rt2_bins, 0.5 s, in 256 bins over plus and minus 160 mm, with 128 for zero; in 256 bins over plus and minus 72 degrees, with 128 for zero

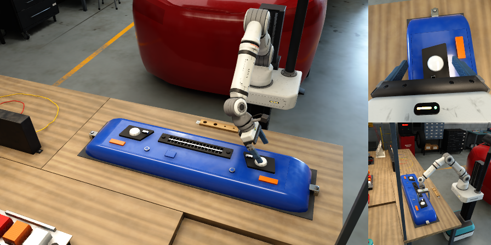R 644 131 135, 0 56 -83, 100 0 0, 110. Base. Camera 1667 212 1060, -73 -30 -62, -36 93 -2

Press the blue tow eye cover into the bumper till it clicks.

0 64 114 172 128 128 128 0 128 128 128
